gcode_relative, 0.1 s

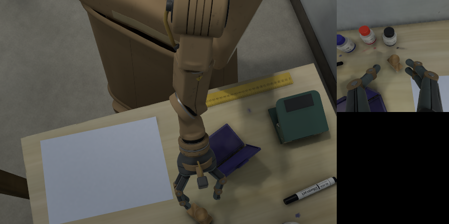R 277 -378 849, 47 -53 -71, -75 -66 0, 50, tips 0 -32 122, 10 32 123, -10 32 123. Camera 253 -466 1648, -16 26 -95, 87 50 -1

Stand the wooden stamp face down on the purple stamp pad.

G4 P0
